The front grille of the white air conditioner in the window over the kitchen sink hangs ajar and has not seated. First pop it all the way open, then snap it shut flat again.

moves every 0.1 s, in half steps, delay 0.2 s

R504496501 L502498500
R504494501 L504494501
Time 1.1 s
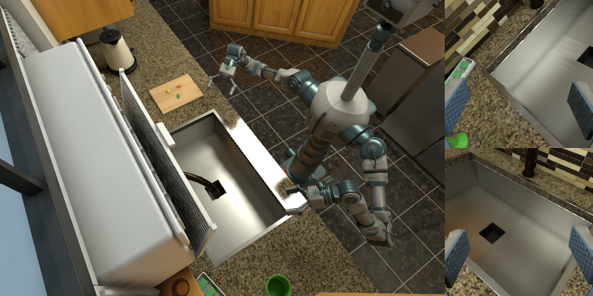C562 R497741454467533412406488531096e547786539 L561740322409542497518544588096e661774301

R504488501e498490500 L504486501e502490500
R504478501e500482498 L504478501e506478501
R504468501e500472498 L504468501e508468503
R504460501500500502500e500464500 L506462501e506462503
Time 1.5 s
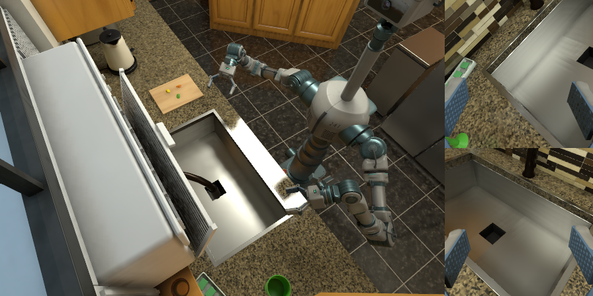C562 R497739454467533412406488531096e547785539 L561738322409542497518544588096e661773301

R504454501e500456502 L504456499e504458503
R502448500e497450504 L502448498500500502500e500454502
R502446500e495448503 L502446500e498452502
R504454501e500456502 L504456501e500458502
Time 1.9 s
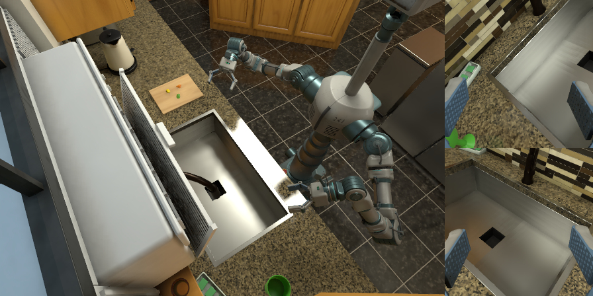C562 R497731454466532411406488531096e547777539 L562730322409542497517544588096e662764301

R504460501e502462500 L504460501e501462504
R502460500e502460500 L502460498e501460504
R502456500e500456500 L502458498e502456502
R502458498e500458500 L504460501e502458502
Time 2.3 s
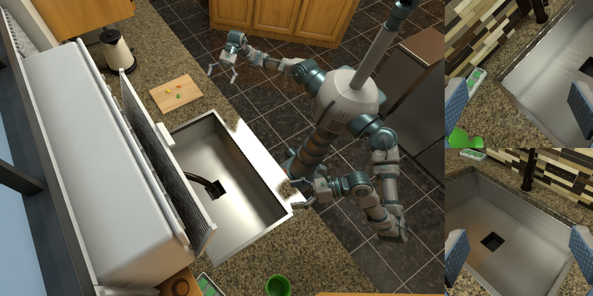C562 R497721454467532411406488531096e547768539 L562720322409542497517544588096e662755301

R504456499e500456500 L504456501e498458502
R504458501e500458500 L502458500e498460502
R502458500e500460500 L502460500500500500500e500460502
R502460500e500460500 L504460501e500460502
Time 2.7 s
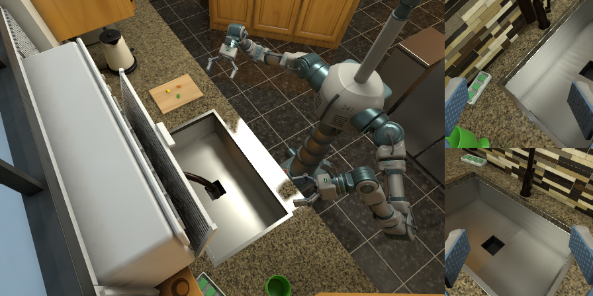C562 R497712454467532411406488531096e547759539 L562712322409542497517544588096e663746302

R502458500e500460500 L504460499e500462502
R504460501e500460500 L502460498e500462502
R504458499e500460500 L502460500500500500500e500460502
R504460499e500460500 L504460501e500460502
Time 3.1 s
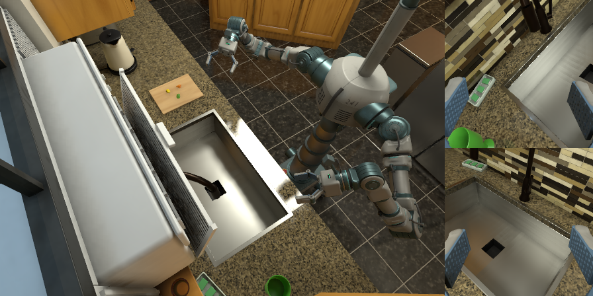C562 R497704454467532411406488531096e547750539 L562704322409542497517544588096e663737302

R504460501e500460500 L504460499e500462502
R504460501e500460500 L504460499e500462502
R502456500e500458500 L502458500e500460500
R502456500e498456500 L502456500e500458500
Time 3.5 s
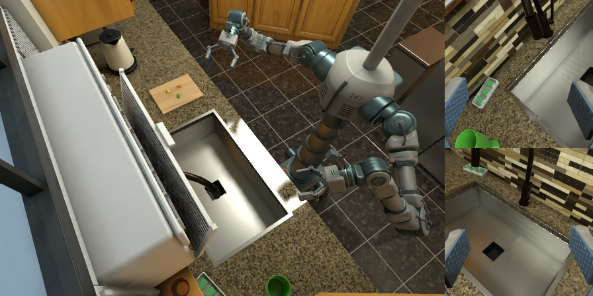C562 R497696454466532412406488531096e547742539 L562696322409542497517544588096e664729302

R504460501e500460500 L504460501e500462500
R504460501e500462500 L504462501e500464502
R504456499e498458500 L504458499e498460502
R504456499e498456500 L504456499e498458500
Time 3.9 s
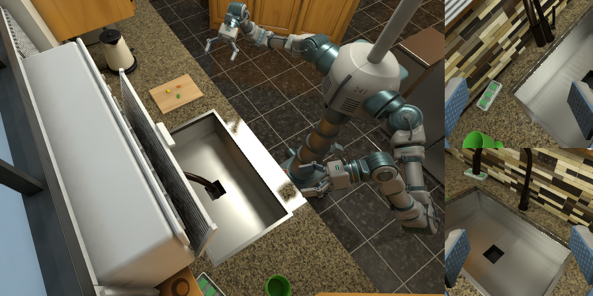C562 R497688454467532412406488531096e547733539 L561687322409542497517544588096e664720302

R504460501500500498500e498460500 L504460501e498462500
R504462501e500464500 L502462500e498464500
R504460501e500462498 L502462500e500464500
R504462501e502464498 L504464499e502462500
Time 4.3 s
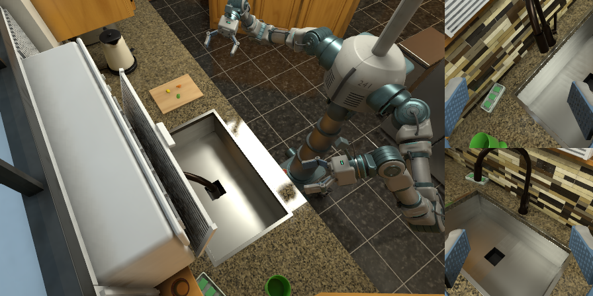C562 R497680454467533412406488531096e547725539 L561679322409542497517544588096e664711302

R504468501e504468499 L504468499e506464501
R504476499e504476499 L504476501e504472501
R504484499e500486498 L504484501e500484502
R502492500
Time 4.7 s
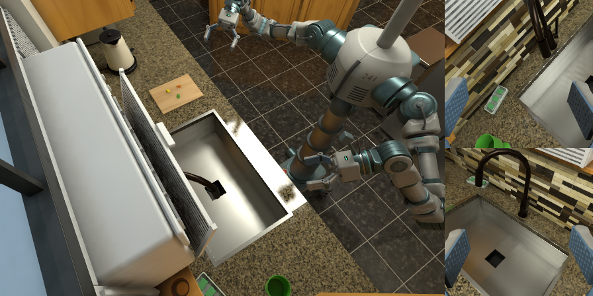C562 R497673454467533412406488531096e548718539 L561673322409542497517544588096e665703303

hold
hold
hold
hold
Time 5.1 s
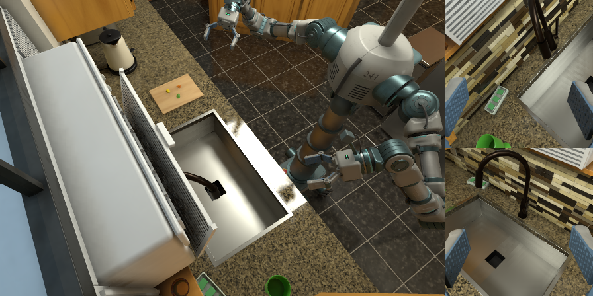C562 R496672454467533412406488531096e548716539 L561671322409542497517544588096e666701303

B503506500
B509519500
B516534500
B521544500
B523547500
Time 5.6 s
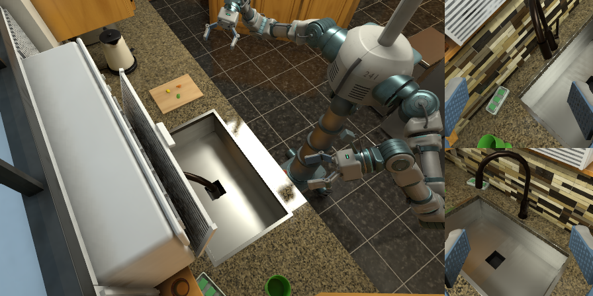C562 R496672453467532411406489531096e548716535 L561670321409542496517545588096e667701299

B521543500
B516531500
B508515500
hold
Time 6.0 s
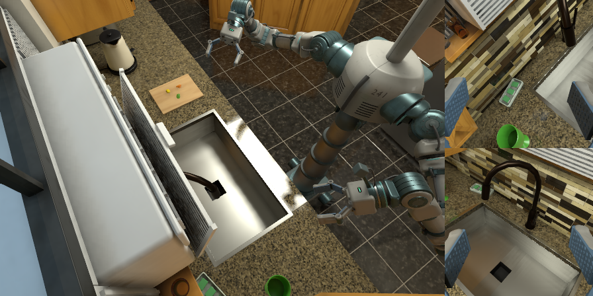C562 R501672427467533412406488531096e551714515 L565672296409542497517543588096e672701279

hold
hold
hold
R503496490
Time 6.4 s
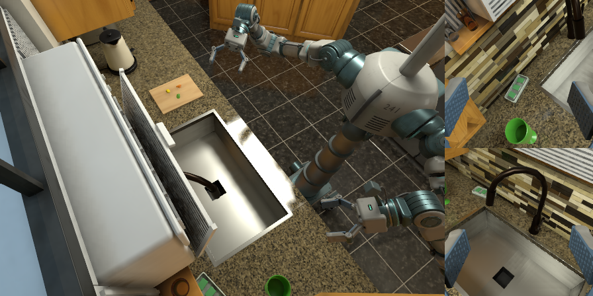C562 R502671423467533412406488531096e553717510 L567672291409542497517543588096e667701274

hold
hold
hold
hold
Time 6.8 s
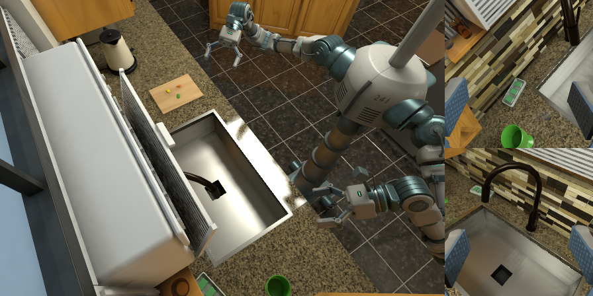C562 R499673428467532411406489531096e552716511 L564671296410543496517544588096e669701275

R494488481500508498500 B500500500
R483482461503514494500 L497496508
R482478451503514494500
R486476452501512496500
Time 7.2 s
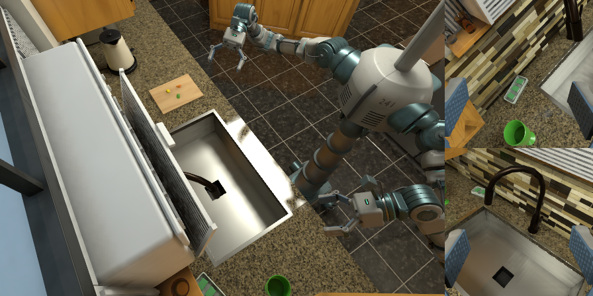C562 R501671422465533412406489533096e551714511 L567671292409542497517544588096e670701274

R490474452501512496500e482404514
R492476456501512496500e483414506
R491478462501510496500e471458478
R491478462500510498500
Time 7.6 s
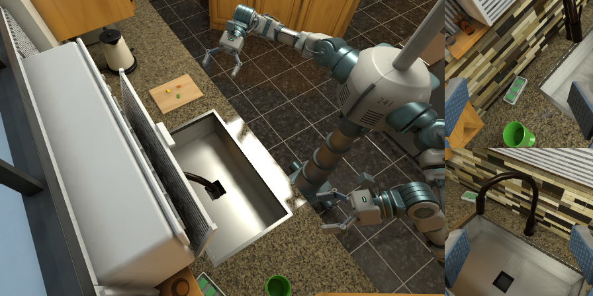C562 R497667412459537417409492542096e547695515 L565671294409542497517544588096e670701274

R493480459500510498500
R494480455503510496500
R490474442503512494500
R484464423503516494500
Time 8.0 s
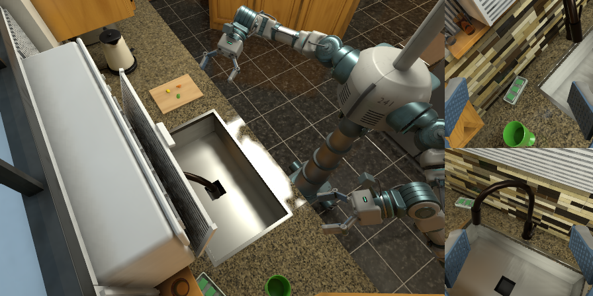C562 R495663403453538420413493548096e539691507 L566671293409542497517544588096e670701274

R482460411503520494500
R482458407503520494500
R482458407503520492500
R482458409505520493500
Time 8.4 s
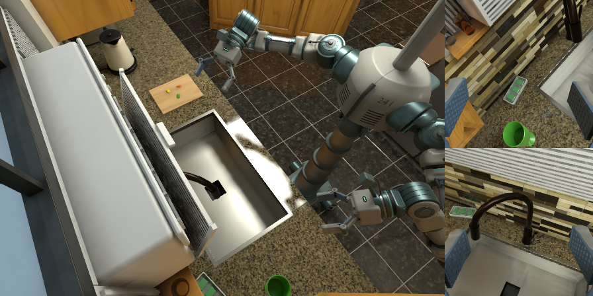C562 R490656388446543427418496558096e525690483 L566671293409542497517544588096e670701274

R480460410505522495500
R476462412503522494500
R469466413503520492500
R465468417503520492500
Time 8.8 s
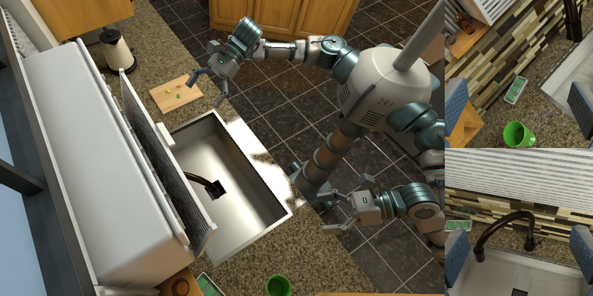C562 R486648368439548437428498569096e519680457 L566671293409542497517544588096e670701274

R466472427503520494500
R468478439501520494500
R472484456501516494500
R476490470501512496500
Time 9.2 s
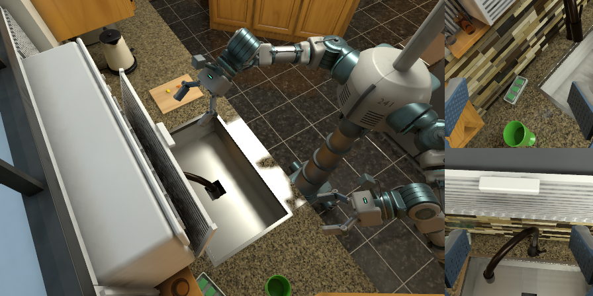C562 R478641349433553449439499579096e522668435 L566671293409542497517544588096e670701274

R484494488500508500500
hold
R497500506498500500500
hold
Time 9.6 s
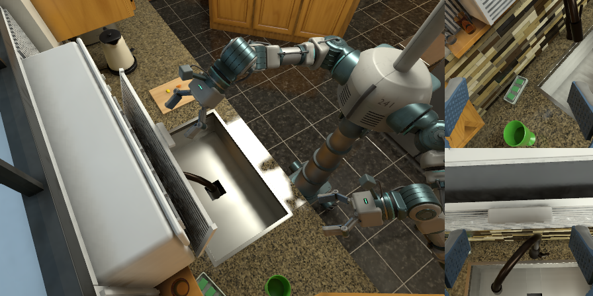C562 R474638341430556456447499585096e527661424 L566671292409542497517544588096e670701274

R499500504
R490514499
R477530491
R470536486
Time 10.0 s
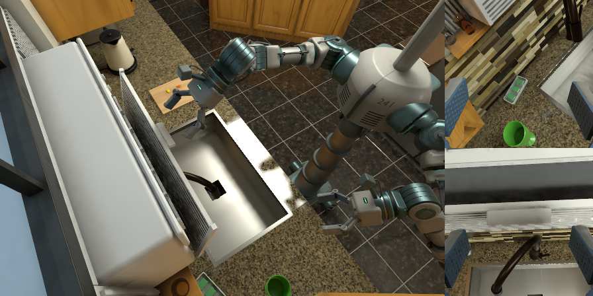C562 R473639341430556456447500585096e526661424 L566671293409542497517544588096e670701274

R474530486
R483522494
R490512499
R496504501
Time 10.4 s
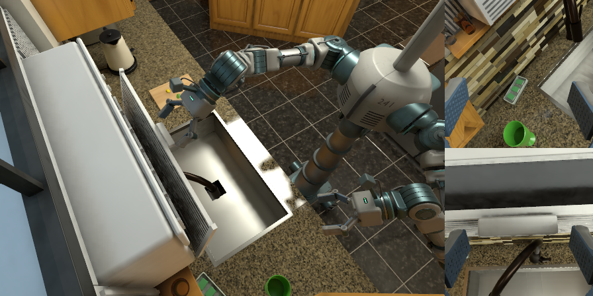C562 R467646338430556456447500585096e526664423 L566671293409542497517544588096e670701274

hold
hold
R501498504500500500471
hold
